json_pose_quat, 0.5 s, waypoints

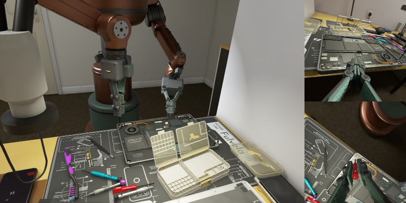R 257 -375 87, 0 0 -100, 0 100 0, 12. L 402 -226 34, 24 -91 -33, -97 -26 0, 0. Camera 570 -888 422, -31 84 -45, 93 36 3
{"right": {"position": [0.257, -0.375, 0.087], "rotation": [0.001, 0.000, 1.000, -0.001], "gripper": 0.012}, "left": {"position": [0.402, -0.226, 0.034], "rotation": [0.354, 0.647, -0.497, 0.458], "gripper": 0.000}}

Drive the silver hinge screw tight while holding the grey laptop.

{"right": {"position": [0.257, -0.377, 0.084], "rotation": [0.000, 0.353, 0.936, -0.001], "gripper": 0.000}, "left": {"position": [0.402, -0.224, 0.030], "rotation": [0.350, 0.649, -0.499, 0.455]}}
